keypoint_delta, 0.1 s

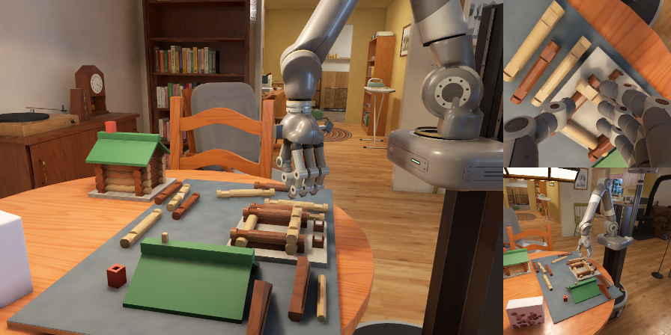R 114 275 835, 2 100 -3, 46 -3 -89, 30, tips 0 -28 176, 30 25 178, 0 25 178, -30 25 178. Base. Camera 404, 0 27 96, 100 -2 0

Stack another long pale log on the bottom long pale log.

R502503511514499502482500501t500501500i500500500m500500500r500500500 B500500500
